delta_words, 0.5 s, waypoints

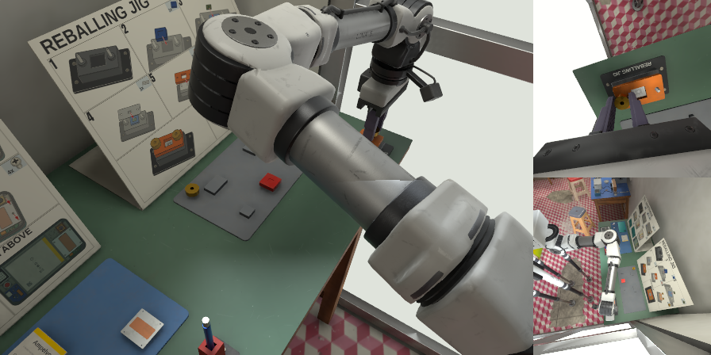R 223 496 613, 0 100 1, -61 1 -80, 24. Base. Camera 546, 2 72 69, 100 -3 0

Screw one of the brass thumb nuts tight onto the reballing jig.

R near 1 cw 31 close 10 B500500500
